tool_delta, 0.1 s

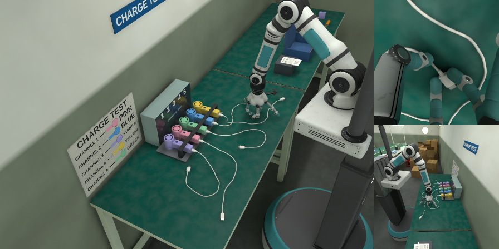R 302 1204 1466, 6 100 7, -67 9 -73, 29, tips 0 -21 145, 109 -36 132, 15 18 145, -14 18 145, -109 -35 133. Base. Camera 1218, -5 65 76, 100 7 0

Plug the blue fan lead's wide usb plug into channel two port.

R501499500501500500494t500502500i494502505m497498500r503498500l506502505
